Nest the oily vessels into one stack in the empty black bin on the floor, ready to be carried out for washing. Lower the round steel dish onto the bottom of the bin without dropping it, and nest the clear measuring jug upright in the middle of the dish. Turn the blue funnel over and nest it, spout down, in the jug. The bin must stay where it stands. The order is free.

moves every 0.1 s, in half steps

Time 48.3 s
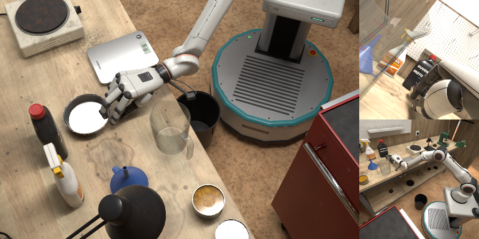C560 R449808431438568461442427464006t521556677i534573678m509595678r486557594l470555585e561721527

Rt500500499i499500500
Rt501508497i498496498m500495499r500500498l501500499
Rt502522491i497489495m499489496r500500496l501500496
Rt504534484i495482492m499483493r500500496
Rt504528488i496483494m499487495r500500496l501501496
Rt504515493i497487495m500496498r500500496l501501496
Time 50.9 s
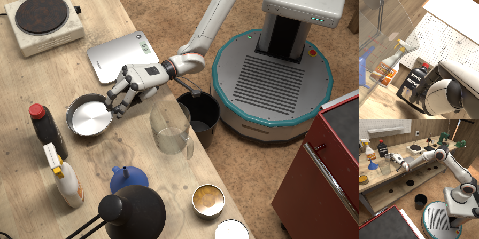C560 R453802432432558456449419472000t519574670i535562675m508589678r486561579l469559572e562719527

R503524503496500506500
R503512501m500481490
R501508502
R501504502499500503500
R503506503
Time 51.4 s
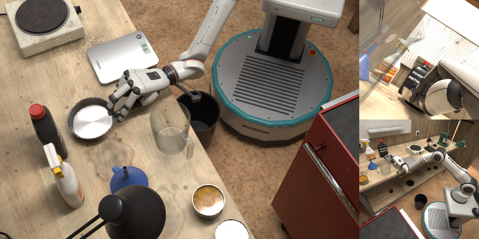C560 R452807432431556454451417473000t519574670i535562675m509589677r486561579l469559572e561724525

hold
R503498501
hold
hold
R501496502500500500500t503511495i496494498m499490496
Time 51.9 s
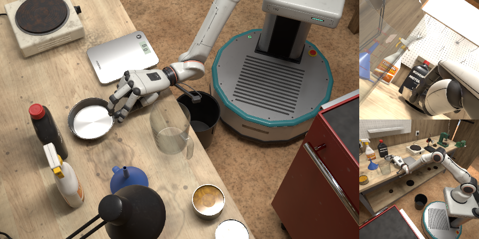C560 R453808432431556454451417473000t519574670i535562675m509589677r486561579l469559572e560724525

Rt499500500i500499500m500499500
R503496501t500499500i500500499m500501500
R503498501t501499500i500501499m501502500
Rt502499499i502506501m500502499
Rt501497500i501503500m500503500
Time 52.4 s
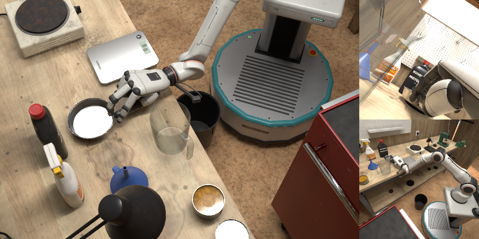C560 R453807432431556454451417473000t518572670i536566676m509592677r486561579l469559572e560724525

Rt502482504i502512502m500509500r500498505l501497503
Rt502476505i501520502m500510500l501497505
Rt503476505i500519503m500506500r500496506l501498508
Rt501486503i497514501m500501500r500498508l501499506
Rt501493502i497509501m500497501l500500503
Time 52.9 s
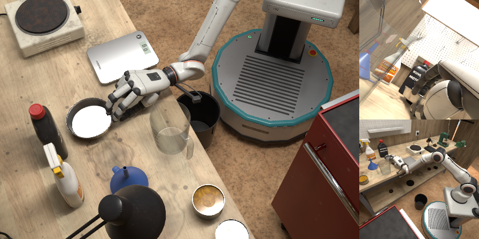C560 R453808432431556454451417473028t521545676i535587678m509601678r486557589l469556581e560724525

Rt500496501i497508500m500496500r500501505l500500502
R501490502m500496500r500500503l500500502
R503478503i499505501m500496499r500500503l501500502
R503464507502500499500i500503501m500497500l501500502
R501454515505500496500i501498500m500498500
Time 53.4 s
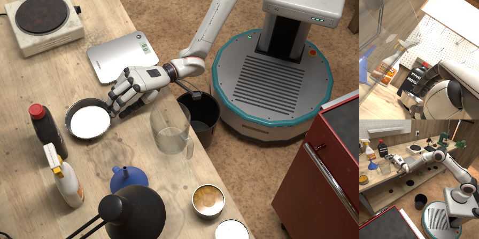C560 R453803433431556455451417472031t521542677i533594678m509595678r486557594l470556584e561721526

R493452522509500490500m500497500
R489464528512500487500i501497500m500496500
R488474530512500487500
R490482525511500489500
R493484516508500493500
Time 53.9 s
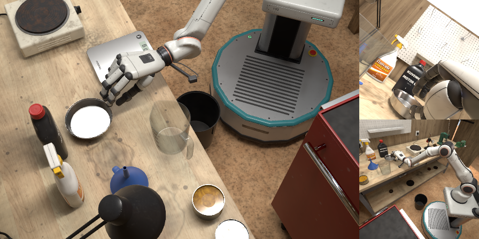C560 R450796440437567461443426465028t521542677i534591678m509591678r486557594l470556584e564710533

R498492507
R501496504
hold
hold
R494514502
R486530503
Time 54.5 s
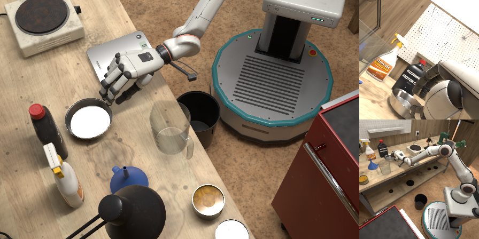C560 R450796440438568462442427464028t521542677i534591678m509591678r486557594l470556584e564710534

R482540503
R485534499
R490530497
R492524497
R495518498
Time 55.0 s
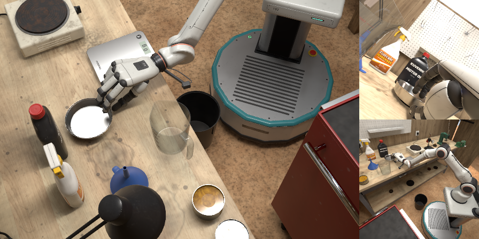C560 R445806440438568462442427464028t521542677i534591678m509591678r486557594l470556584e559717531

R497514499
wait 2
Rt500496501
hold
Rt500499501i500497500m500497500
Rt500502501i500494500m500495500
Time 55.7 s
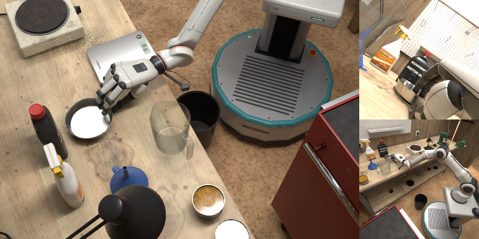C560 R445808439438568462442427464024t521545676i534590678m509590678r486557594l470556584e559719531

Rt500503500m500495500
Rt500504500i500494500m500495500
Rt500504500i500494500m500495500
Ri500494500m500495500
Rt500504500i500498500m500499500
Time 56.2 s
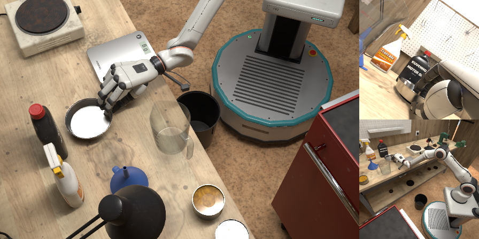C560 R445808439438568462442427464010t521551677i534582679m509583678r486557594l470556584e559719531

R503498501t500504500
Rt500504500
Rt500504500m500501500
Rt500504500
Rt500504500
Rt501513495i498491497m500492497r500500498l500500499
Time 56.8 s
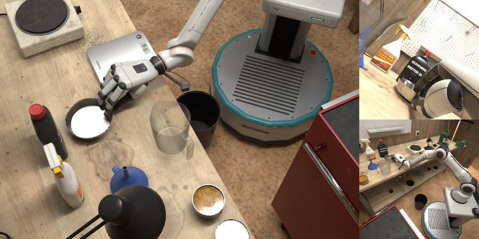C560 R445809439438568462442427464004t522557677i534582679m509584678r486557594l470556584e559719531

Rt503527488i496483494m499485493r500500496l500500496
Rt505538480i495477490m499480490r500500496l501501496
Rt505537482i496479491m499482491r500500496l501501496
Ri496479491r500500496l501501497
Rr500500496l501501497
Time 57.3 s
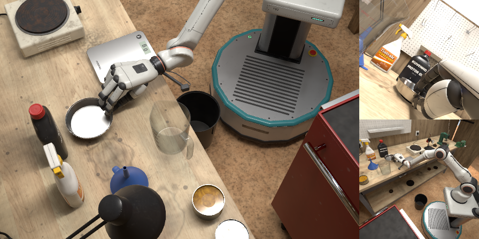C560 R445809439438569462442427464000t522560675i534579678m510580677r486557587l470557578e559719531

Rr500501496l500501497
Rr500501496l500501497
hold
Rr499501496l500501497
R503494501
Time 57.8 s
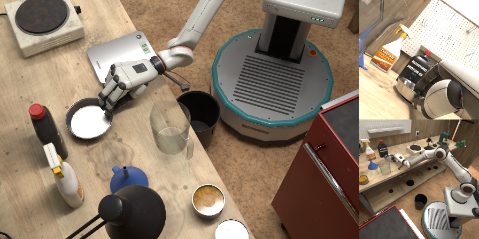C560 R445809439438569462442427464000t521560675i534579678m510580677r486558582l469559573e559719531

hold
Rr500502499
hold
hold
R505482502499500503500r499502499
R508466503497500503500
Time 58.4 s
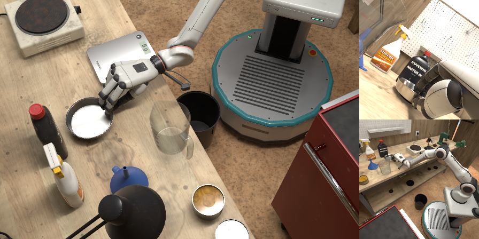C560 R445807439438568462442427464000t521560675i534579678m510580677r486561580l469559573e559718531

R510448505496500506500
R512440508496500506500
R512436508496500506500
R512442508498500505500
R508466503
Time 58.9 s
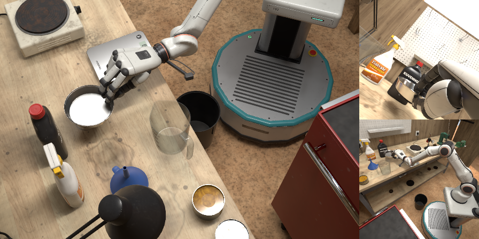C560 R447792441435565460445424466000t521560675i534579678m510580677r485561580l469559573e564710535

R504488500
R503498501
hold
R506492504496502501500
R526484512493508498500
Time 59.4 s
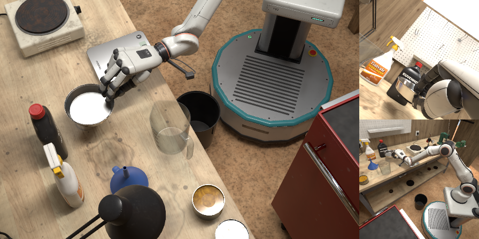C560 R448792441435565460444424468000t521560675i534579678m510580677r485561580l469559573e564709535

R554476522491516493500
R579470538489524487500
R591474553489528483500
R597478563491530482500
R597482570493532481500
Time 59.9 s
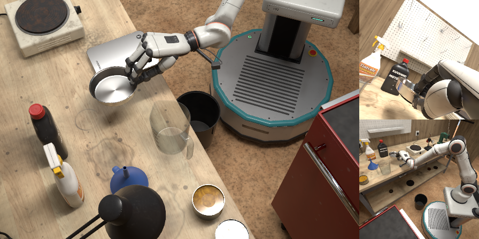C560 R470786454436570468429430490000t521560675i534579678m510580677r485561580l469559573e579695539

R596484572495532481500
R594486571495532481500t506536483m497482491
R596486570495532481500
R596490570495532481500
R594498573496532478500
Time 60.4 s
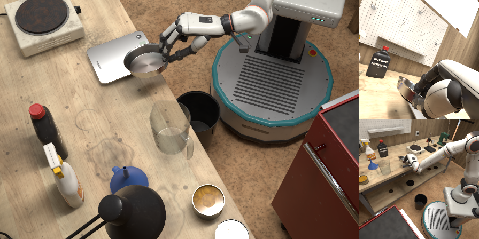C560 R496783474441579480419444517000t521560675i533579678m508580677r485561580l469559573e597683550

R593508574498532473500
R590520573499532470500
R587530571501532470500
R586538568503532469500
R584542562504532466500
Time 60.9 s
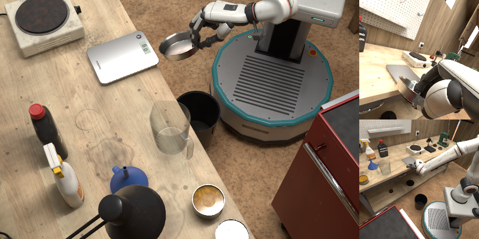C560 R521791493460591493416466542000t521560675i533579678m508580677r485561580l469559573e607678559

R585552555503530464500
R582562546503528464500
R560582528503524469500
R534602517501520476500
R508616516502518482500
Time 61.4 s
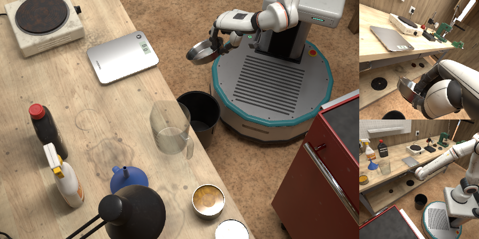C560 R538813502484599500422487561000t521560675i533579678m508580677r485561580l469559573e605680554

R490614525499516487500
R479608540498514490500
R473598553499512492500
R469596565499512492500
R466592569497512493500
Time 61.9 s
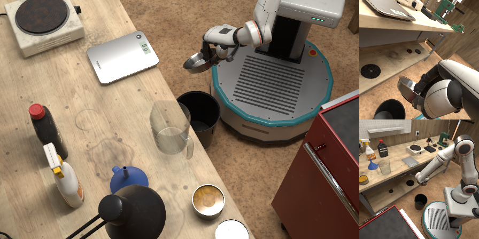C560 R532843514494600501429496571000t521560675i533579678m508580677r485561580l469559573e591690539

R469584565498510494500
R474576559500510494500
R483562550500508496500
R488544537499506498500
R495522521
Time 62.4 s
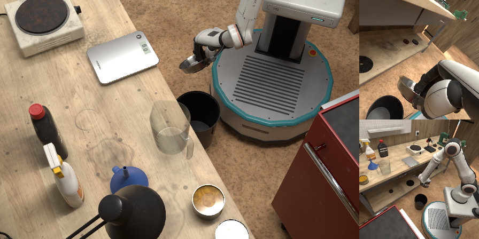C560 R527860527500600499435501576000t521560675i533579678m508580677r485561580l469559573e577699534

hold
hold
hold
hold
hold
R501498502502500499500
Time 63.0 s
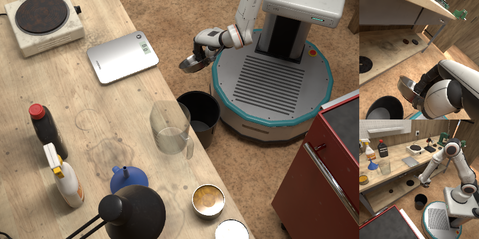C560 R527861527500600499435500576000t521560675i533579678m508580677r485561580l469559573e577700534

R499500503
hold
R500498500
hold
hold
R501498502
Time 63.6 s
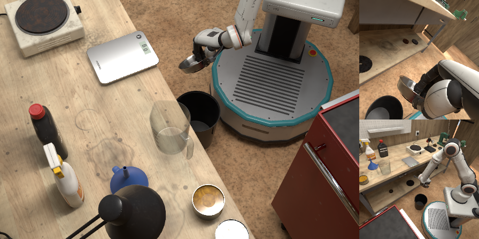C560 R527861527500600500435500576000t521560675i533579678m508580677r485561580l469559573e576700534

R501506502e501508502
R501516502e503518501
R501526502e503528501
R500534500e502536499
R500542500e499544498
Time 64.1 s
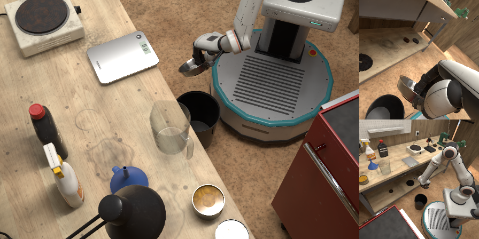C560 R526869527500600500435500576000t521560675i533579678m508580677r485561580l469559573e576707534

R503550501e498548494
R503546501e499546496
R500540500e500542500
R500540500e500542500
R501538502e501540502
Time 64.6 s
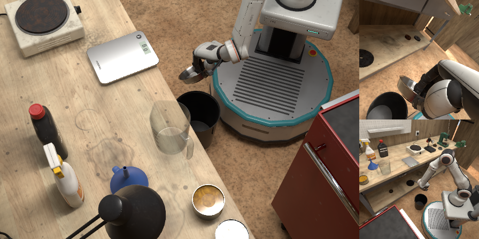C560 R527882527500600500435500576000t521560675i533579678m508580677r485561580l469559573e575719533

R501536502e503540501
R500538500e501540502
R501538502e501540502
R501538502e500540500
R501536502e500538500
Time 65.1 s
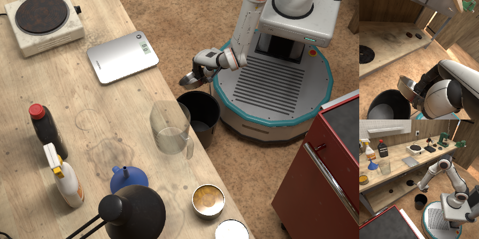C560 R527893527500600500435500576000t521560675i533579678m508580677r485561580l469559573e575731533

R500534500e503538501
R500536500e503540501
R500538500e503542501
R501542502e500544500
R501542502e499544498
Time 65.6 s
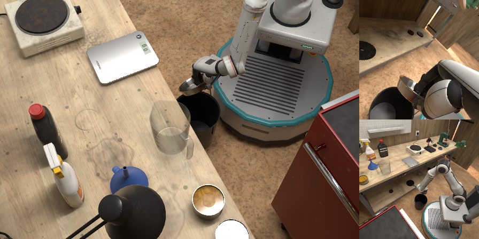C560 R527904527500600500435500576000t521560675i533579678m508580677r485561580l469559573e575742533

R501540502e500540500
R500536500e503538501
R500536500e503540501
R502538499e502540499
R503536501e503538501
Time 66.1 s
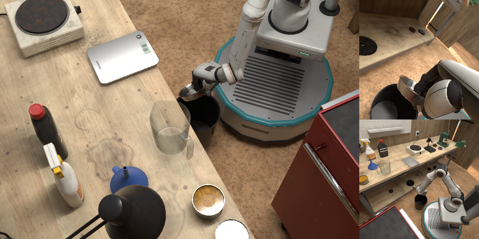C560 R527915527500600500435500576000t521560675i533579678m508580677r485561580l469559573e575753533

R501530502e504534505
R501520502e507526508
R500510500
hold
hold
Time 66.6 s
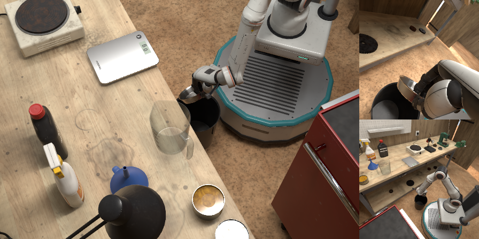C560 R526919527500600500435500576000t521560675i533579678m508580677r485561580l469559573e576759534

hold
hold
R497528508
R494560513
R495588519498500501500
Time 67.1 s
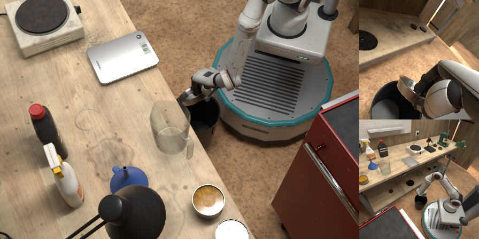C560 R526928529501600500435500576000t521560675i533578678m508580677r485561580l469559573e572764531

R497598520496500500500
R498606518497500497500
R496606512497500497500
R491604505496500500500
R491606504496500500500
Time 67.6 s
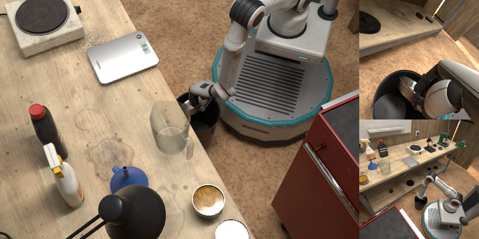C560 R524957531504600496435505575000t521560675i533578678m508580677r485561580l469559573e559787523

R493604503497500499500
R496602506497500499500
R500600511496500500500
R503596514495500498500
R504588511
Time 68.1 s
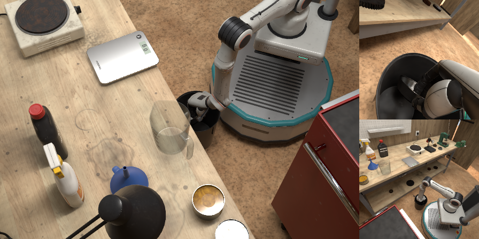C560 R524986533507599493435510575000t521560675i533578678m508580677r485561580l469559573e551813522

R502580510496502500500
R501572508495502498500
R498566507
R498560505497500499500
R498554507497500499500
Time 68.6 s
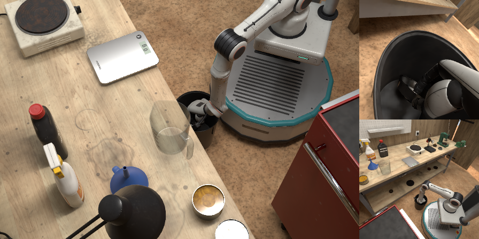C560 R524999535510599490436514575000t521560675i533578678m508579677r485561580l469559573e549833525

R500538504497498499500
R501524504
hold
R500500500
hold
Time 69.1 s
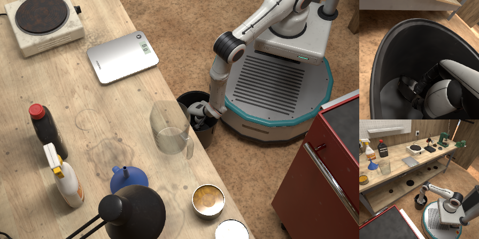C560 R524999535510599489435515575000t521560675i533578678m508579677r485561580l469559573e549839526

hold
R504504499495500498500t506532485i496482492m499484491
R505510496492500495500t505526489i497485494m500488493r500501499l500500499
R506514493489500494500t504519493i498489496m500491496r500501498l500501499
R507516491488500492500t503513496i499492497m500495498
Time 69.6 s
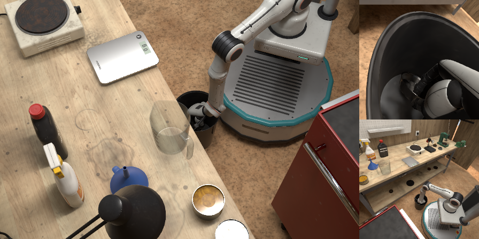C560 R525999534515597482436523573000t521558676i533578678m509579676r485562579l468560572e547840528

R507518491488500492500t502510497i499494498m499497499
R505518492486500492500t502508497i500495498m500498499r500499500
R506520493486500492500t502507498i500496499m500499500l501499501
R508520493487500494500t501506498i499497499
R505518492489500494500t501506498m500501500
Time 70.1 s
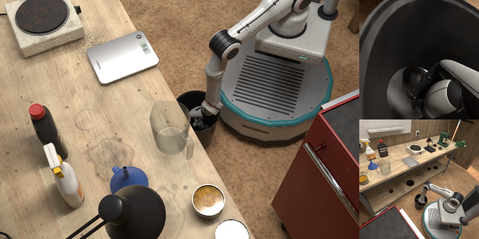C560 R528999531521594472438535570001t522556677i534578678m509579677r486561579l469559572e545844533

R505518492490500495500
R506518493490500495500t501506498i500498499
R507518495490500495500
R504516494490500495500r500500501
R506516498492500497500t500507498
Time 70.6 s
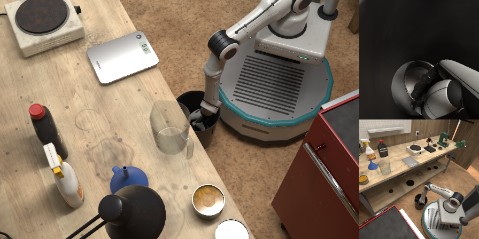C560 R530999529525590464440544567004t522553677i534578677m509579676r486561580l469559572e544848537

R503514497493500498500m500500501l501500501
R503512497495500498500i500499500
R504512499494498496500
R501512497r500500501
R501512497495500498500m500499500
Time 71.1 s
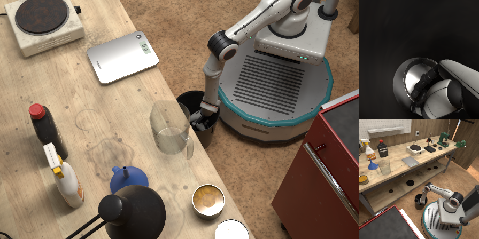C560 R531999528527588461440547564009t521550678i534579678m509581678r486561581l469559573e544852539

R501510497495500498500
R502512499495500498500
R501512497495500498500
R501512497
R501512497494500496500
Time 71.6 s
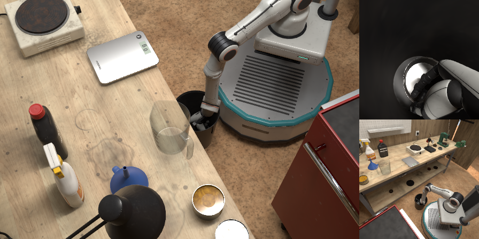C560 R531999528527587460440548564010t522549678i534578678m509583679r486561581l469559573e545854540

hold
R499510496
hold
hold
Rt501499500i500501500m500501500l502500500
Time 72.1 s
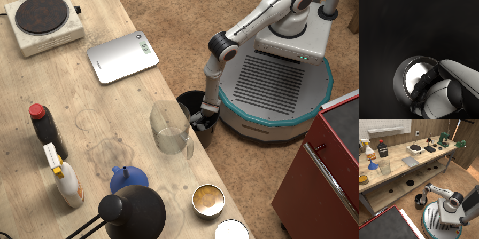C560 R532999528527587460440548564011t522549678i534578678m509583680r486561581l469559573e545854540

Rt502499500i500501500
Rt502498500i500499500
Ri500499500m500500499
Rt501499499
Rt500499499
Rt499499499
